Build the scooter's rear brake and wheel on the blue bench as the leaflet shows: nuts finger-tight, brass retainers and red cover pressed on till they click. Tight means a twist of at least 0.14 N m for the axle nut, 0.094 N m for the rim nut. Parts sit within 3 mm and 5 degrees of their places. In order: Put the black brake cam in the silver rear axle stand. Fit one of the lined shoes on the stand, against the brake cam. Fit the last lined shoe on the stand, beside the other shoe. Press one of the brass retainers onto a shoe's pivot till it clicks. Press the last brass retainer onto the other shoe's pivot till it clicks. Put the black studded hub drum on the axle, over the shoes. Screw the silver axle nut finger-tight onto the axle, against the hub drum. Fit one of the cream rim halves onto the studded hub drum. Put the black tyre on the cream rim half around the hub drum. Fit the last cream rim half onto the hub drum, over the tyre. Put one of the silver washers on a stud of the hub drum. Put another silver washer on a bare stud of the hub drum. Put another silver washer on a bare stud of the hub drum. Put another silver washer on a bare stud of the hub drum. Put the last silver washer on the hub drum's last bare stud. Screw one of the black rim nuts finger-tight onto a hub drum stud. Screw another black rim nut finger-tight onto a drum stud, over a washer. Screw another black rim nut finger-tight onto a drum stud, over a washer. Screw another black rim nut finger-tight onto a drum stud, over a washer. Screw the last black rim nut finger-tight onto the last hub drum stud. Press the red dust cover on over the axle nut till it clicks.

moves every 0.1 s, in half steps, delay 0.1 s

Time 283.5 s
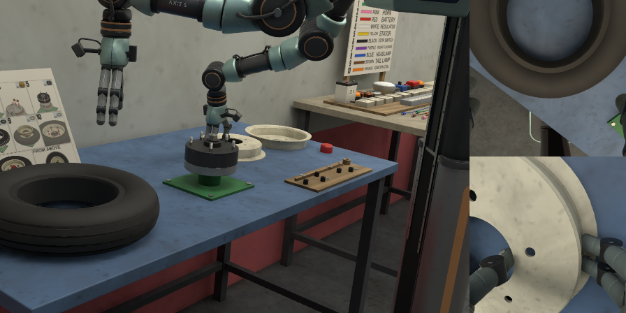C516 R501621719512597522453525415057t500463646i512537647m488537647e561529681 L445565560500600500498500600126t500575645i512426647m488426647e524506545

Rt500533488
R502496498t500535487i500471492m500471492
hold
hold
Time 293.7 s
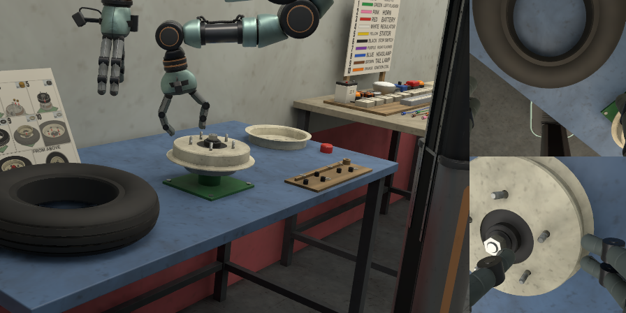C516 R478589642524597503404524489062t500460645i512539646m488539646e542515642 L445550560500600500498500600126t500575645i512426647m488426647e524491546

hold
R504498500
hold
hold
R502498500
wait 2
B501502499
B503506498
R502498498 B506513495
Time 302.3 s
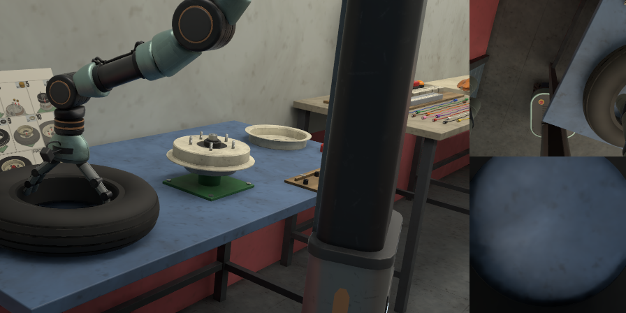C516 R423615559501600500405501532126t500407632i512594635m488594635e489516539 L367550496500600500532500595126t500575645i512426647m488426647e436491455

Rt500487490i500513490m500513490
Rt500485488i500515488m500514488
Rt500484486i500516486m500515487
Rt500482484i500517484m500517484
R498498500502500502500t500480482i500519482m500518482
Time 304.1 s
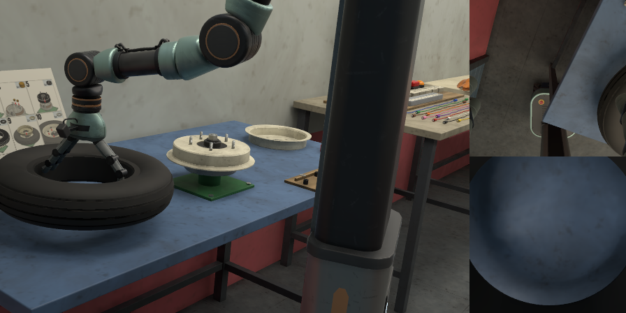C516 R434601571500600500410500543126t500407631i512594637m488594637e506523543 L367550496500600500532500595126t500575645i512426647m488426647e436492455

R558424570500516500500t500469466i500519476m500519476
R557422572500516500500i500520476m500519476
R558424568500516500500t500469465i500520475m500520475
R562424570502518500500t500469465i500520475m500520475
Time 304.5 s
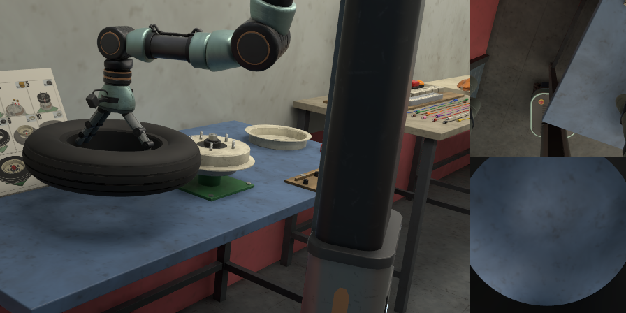C516 R446589586500600499416500554126t500406629i512593637m488593637e520522555 L366550496500600500532500595126t500575645i512426647m488426647e436491455

R564426570500518498500t500469465i500520475m500520475
R565430575500516498500t500469466i500520475m500520475
R567438577500516500500t500469466i500520475m500520475
R569448577500516500500t500469466i500520475m500520475
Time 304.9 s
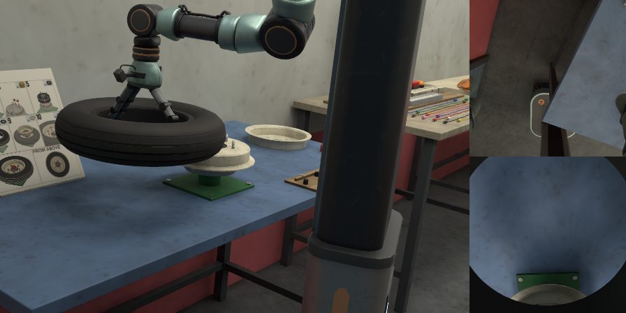C516 R459578602500600500424500564126t500406629i512593637m488593637e534514572 L367550496500600500532500595126t500575645i512426647m488426647e436491455

R571458577500516500500t500469466i500520475m500520475
R573466581500518500500t500469466i500520475m500520475
R575474581502518498500t500469466i500520475m500520475
R573482579502518498500t500469466i500520475m500520475
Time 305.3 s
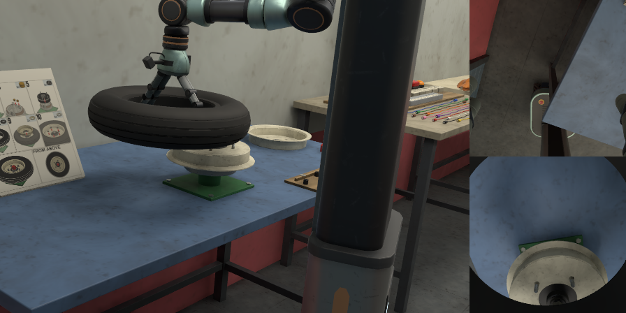C516 R473574619500600499433500574126t500406628i512592638m488593637e545500586 L367550496500600500532500595126t500575645i512426647m488426647e436491455

R575488581500516500500t500469466i500520475m500520475
R573496579500516500500t500469466i500521475m500520475
R571506579502518500500t500469466i500521475m500520475
R564512568502516500500t500469466i500521475m500520475
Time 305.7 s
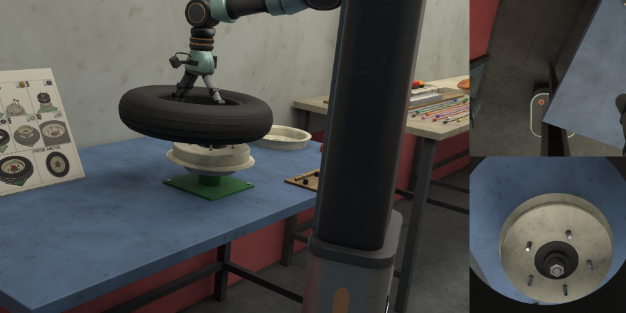C516 R488577636500600499443501582126t500405628i512592638m488593638e549491592 L367550496500600500532500595126t500575645i512426647m488426647e436491455

R548512549502512500500t500469466i500521475m500520475
R531506529502508500500t500469466i500521475m500520475
R515496509t500469466i500521475m500520475
Rt500469466i500521475m500520475
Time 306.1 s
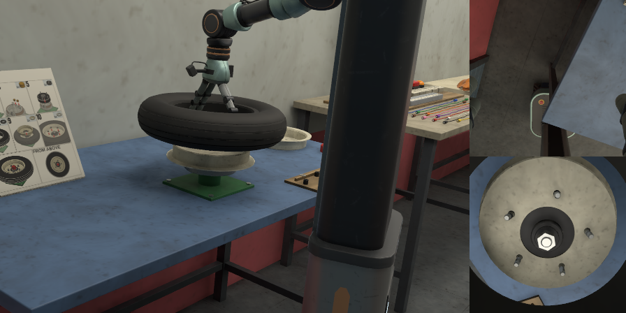C516 R495582645500600499448501586126t500405628i512592638m488593638e547492591 L367550496500600500532500595126t500575645i512426647m488426647e436491455

Rt500469466i500521475m500520475
Rt500469466i500521475m500520475
Rt500469466i500521475m500520475
Rt500469466i500521475m500520475
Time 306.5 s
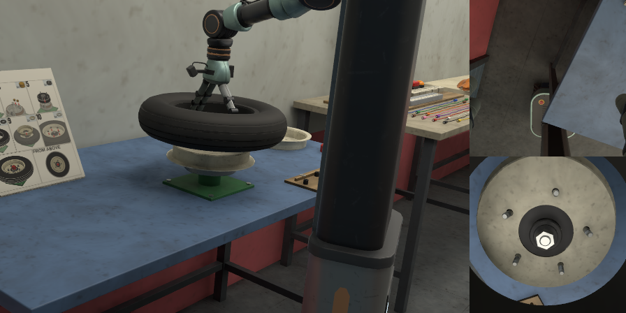C516 R495582645500600499448501585126t500405628i512592638m488593638e547492591 L367550496500600500532500595126t500575645i512426647m488426647e436491455

R503486494502500498500t500469466i500521475m500520475
R503490492504500498500t500469466i500521475m500520475
R503492490506500499500t500469466i500521475m500520475
R505494490506500499500t500469466i500521475m500520475
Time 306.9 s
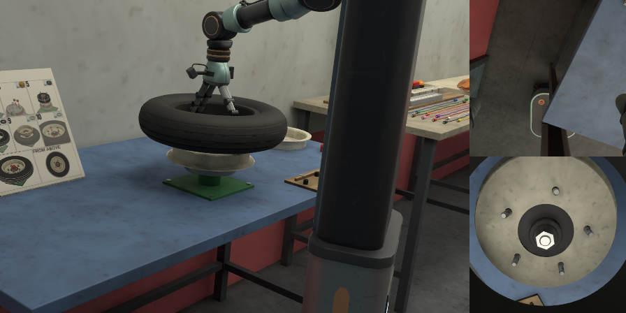C516 R495583645501600502448499585126t500405628i512592638m488593638e547493591 L367550496500600500532500595126t500575645i512426647m488426647e436491455

R505496490504500498500t500469466i500521475m500520475
R503500492t500469466i500521475m500520475
R500502496t500469467i500521475m500520475
R500504496t500470467i500521475m500520475
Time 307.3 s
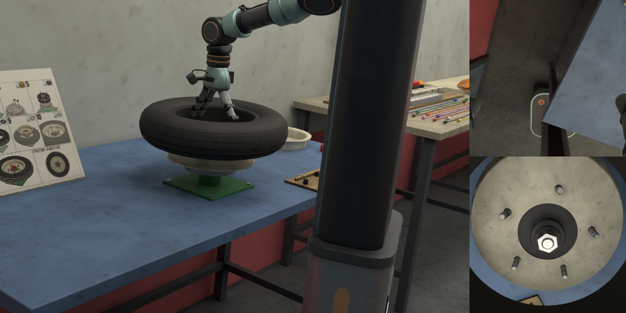C516 R496586644502600503448498585126t500405628i512592638m488593638e546495589 L367550496500600500532500595126t500575645i512426647m488426647e436491455

R501502494t500470467i500521475m500520475
R501502494t500470467i500521475m500520475
R503502494t500470467i500521475m500520475
R503502494t500470467i500521475m500520475
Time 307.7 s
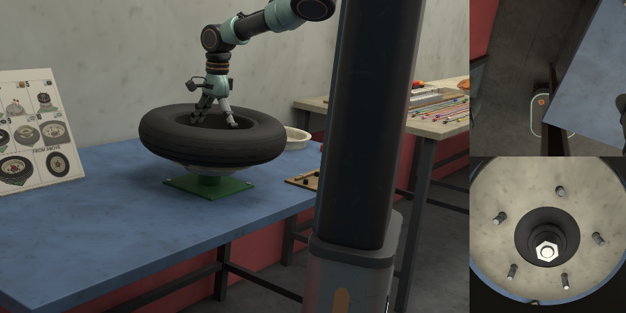C516 R496591644502600503448498585126t500405628i512592638m488593638e544498587 L367550496500600500532500595126t500575645i512426647m488426647e436491455

R501502494t500470467i500521475m500520475
R501504494t500469467i500521475m500520475
R502504496t500469467i500521475m500520475
R501504494t500470467i500521475m500520475
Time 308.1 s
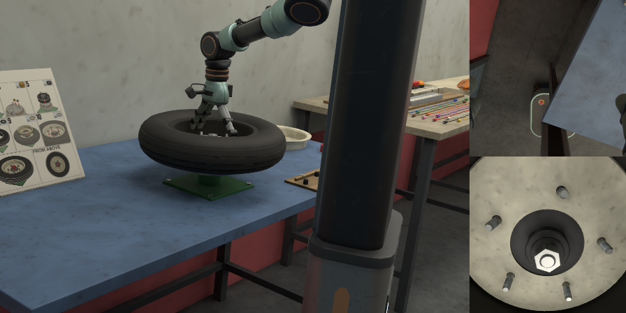C516 R495595644502600503448498585126t500405628i512592638m488593638e540501586 L367550496500600500532500595126t500575645i512426647m488426647e436491455

R502502496t500470467i500521475m500520475
R501502494t500470467i500521475m500520475
R501496494t500470467i500521475m500520475
Rt500470467i500521475m500521475
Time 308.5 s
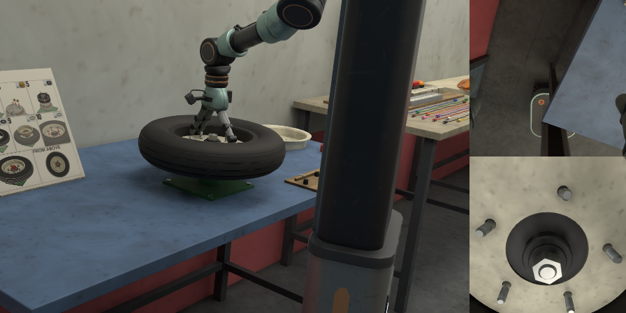C516 R496598644502600503448498585126t500405628i512592638m488592638e537502585 L367550496500600500532500595126t500575645i512426647m488426647e436491455

Rt500470467i500521475m500521475
Rt500470467i500521475m500520475
Rt500477480i500517480m500517480
Rt500493498i500507491m500507491
R503494494502502500500t500499503i500503495m500503495
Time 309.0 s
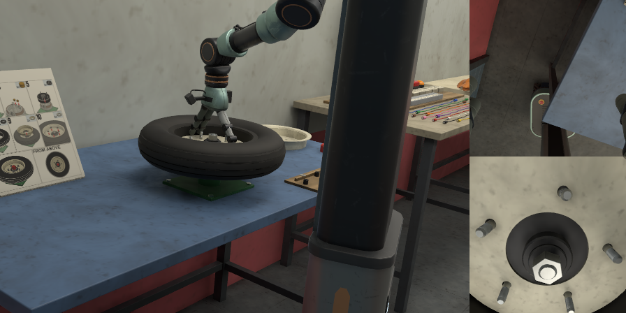C516 R496598644502600503448498585126t500405629i512592638m488592638e537502585 L367550496500600500532500595126t500575645i512426647m488426647e436491455

R503492494t500501503i500499498m500499498
R503490492t500503504i500500499m500497499
R503488494t500504504i500497502m500496501
R502486496t500506504i500495503m500496502
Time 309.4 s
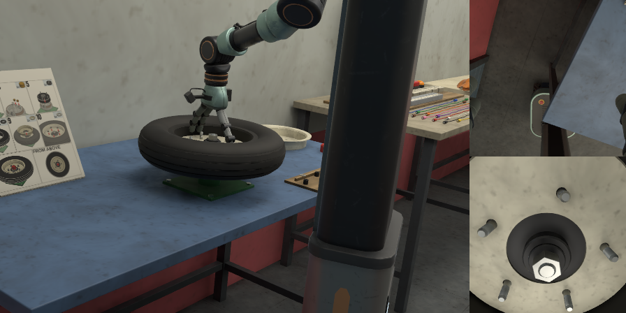C516 R495597644502600504448498586126t500407633i512592635m488590637e539502585 L367550496500600500532500595126t500575645i512426647m488426647e436491455

R502478496t500508505i500491505m500492505
R504468496t500518509i500484508m500484508
R504452496t500501500i500499500m500499500
R502436496t500497498m500505497
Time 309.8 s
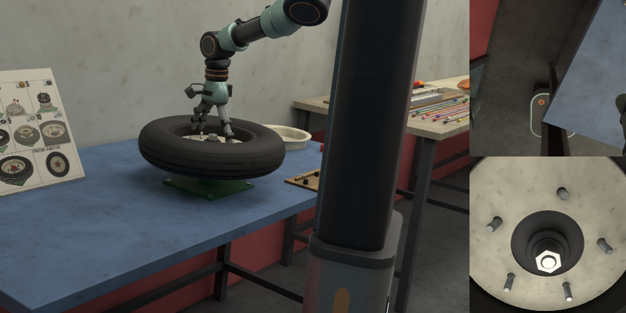C516 R496592644502600504449498586126t500419641i512581641m488579643e544498587 L367550496500600500532500595126t500575645i512426647m488426647e436491455

R500438496t500492496
R502450496
R502470496498500500500i500502500
hold
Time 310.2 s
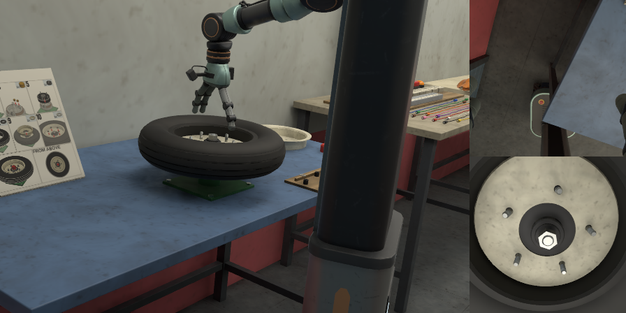C516 R496581644502600504449497586126t500412637i512586638m488587639e549491591 L367550496500600500532500595126t500575645i512426647m488426647e436491455

hold
hold
hold
hold
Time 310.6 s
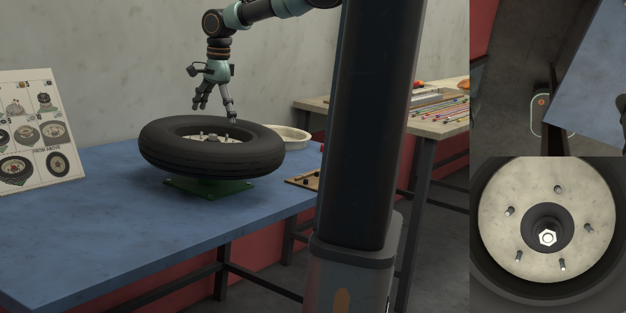C516 R496581644502600503448498586126t500412637i512587639m488587638e549491591 L367550496500600500532500595126t500575645i512426647m488426647e436491455

hold
R502494496
hold
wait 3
B498496502
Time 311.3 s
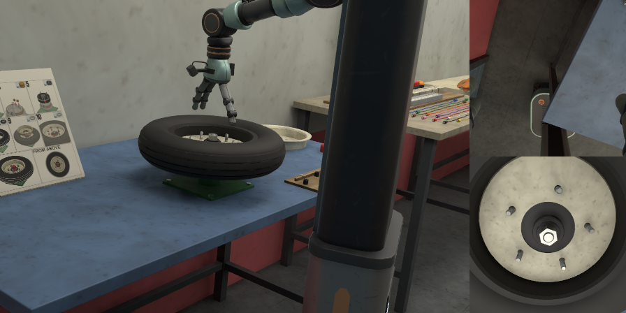C516 R496580643502600503448498586126t500412637i512587639m488587638e549491591 L367550496500600500532500595126t500575645i512426647m488426647e436491455

B495491505
B492485509
B489479512
B486474515
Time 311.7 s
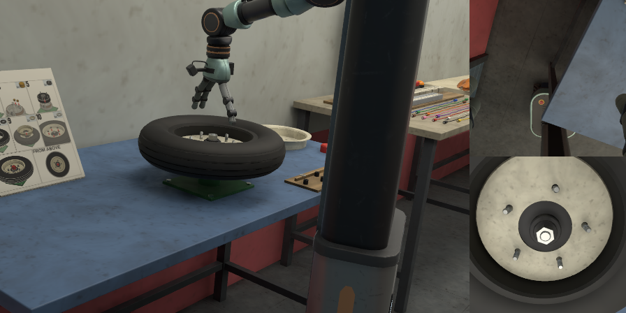C516 R496580646502600503447498585126t500412637i512587639m488587638e551491596 L369550496500600500530500595126t500575645i512426647m488426647e441491458

B484468519
B482464522
B479458525
B476454527
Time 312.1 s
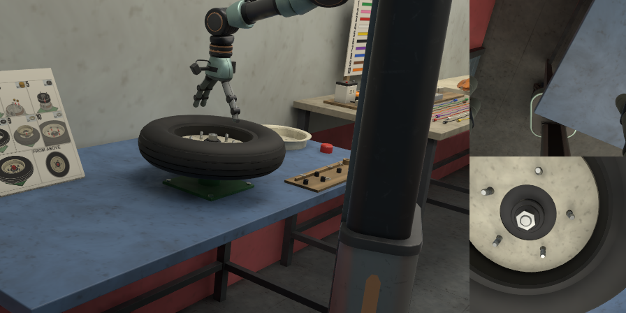C516 R497580655502600503442498582126t500412637i512587639m488587638e554491609 L379550498500600500525500597126t500575645i512426647m488426647e453491464

R502498498 B474449529
B473446531
B472443533
B470438536
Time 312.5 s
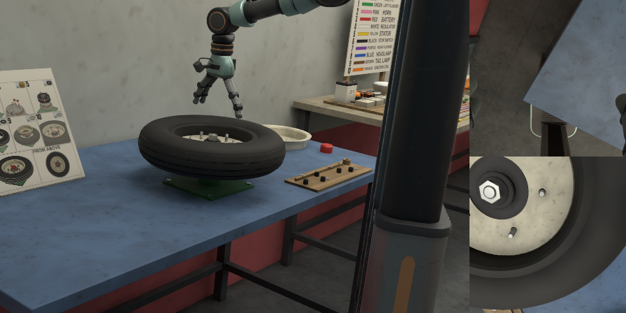C516 R498580669501600504436498576126t500412637i512587639m488587638e559491629 L394550503500600500517500599126t500575645i512426647m488426647e470491475

B468435538
B467433539
B467433539
B466430540
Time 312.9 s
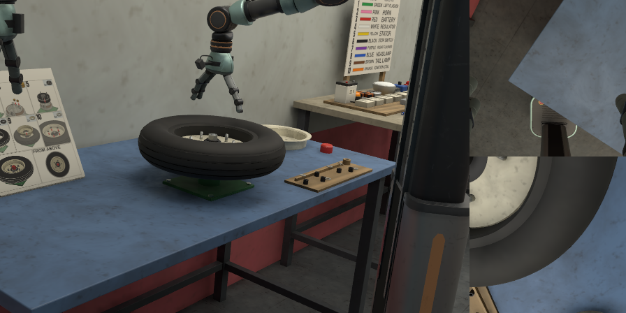C516 R496580686501600504428498569126t500412637i512587639m488587638e561491653 L411550510500600500506500600126t500575645i512426647m488426647e491491491

B466430540
B466431540
B466431540
B467433540
